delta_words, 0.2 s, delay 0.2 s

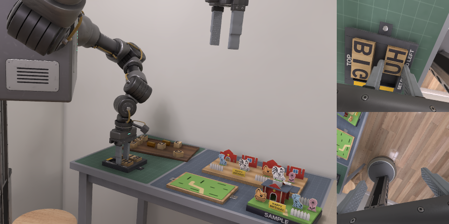R 119 29 820, 0 100 0, 19 0 -98, 110. L -137 516 1372, 0 100 0, -49 0 -87, 35. Base. Camera 548, 2 23 97, 100 -7 0

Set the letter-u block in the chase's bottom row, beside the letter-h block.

R right 0 L right 1 tipaway 0 open 13 B500500500
